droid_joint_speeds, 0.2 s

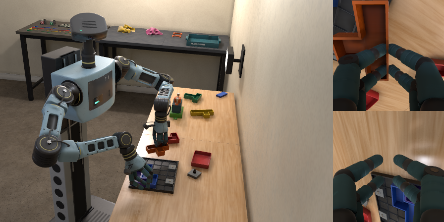R joints 56 63 -79 127 -142 70 60, 466 -197 87, 50 5 -86, -85 -18 -50, 14, tips 19 -15 131, 19 15 130, -19 14 131, -19 -15 131. L joints 57 45 -74 121 66 -95 28, 374 129 84, 0 1 -100, -72 69 0, 0, tips 19 5 130, 19 -8 130, -19 -7 130, -19 5 130. Torso joints 674. Base. Camera 1003 -1264 1034, -35 82 -45, 91 42 5

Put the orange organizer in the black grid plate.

[0.00, 0.00, 0.00, 0.00, 0.00, 0.00, 0.00, 0.87, 0.000, 0.000, 0.000, 0.000, 0.000, 0.000, 0.000, 0.000, 0.000, 0.000, 0.000, 0.000, -0.19, -0.52, -0.01, 0.04, -0.24, -0.26, 1.98, 1.00, 0.000, 0.000, 0.000, 0.000, 0.000, 0.000, 0.000, 0.000, 0.000, 0.000, 0.000, 0.000, 0.000, 0.000, 0.000, 0.00]
